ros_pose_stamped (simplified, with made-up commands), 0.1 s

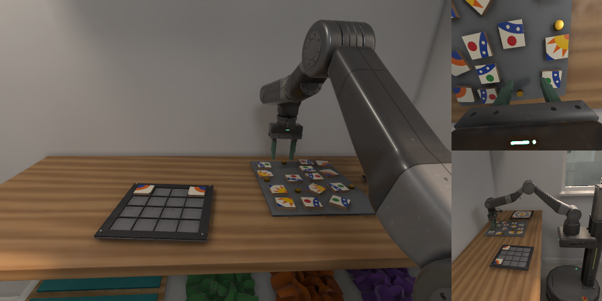R 769 4 59, 0 0 -100, 4 100 0, 56. Base. Camera -71 276 387, 94 -7 -34, -6 -100 3
pose: {position: {x: 0.7690, y: 0.0037, z: 0.0593}, orientation: {x: -0.019, y: -1.000, z: -0.002, w: 0.001}}
gripper: {position: 0.0559}
base: {forward: 0.0000, left: 0.0000, turn_left: 0.000}

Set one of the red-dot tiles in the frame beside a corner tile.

pose: {position: {x: 0.7894, y: -0.0492, z: 0.0583}, orientation: {x: -0.015, y: -1.000, z: 0.002, w: 0.003}}
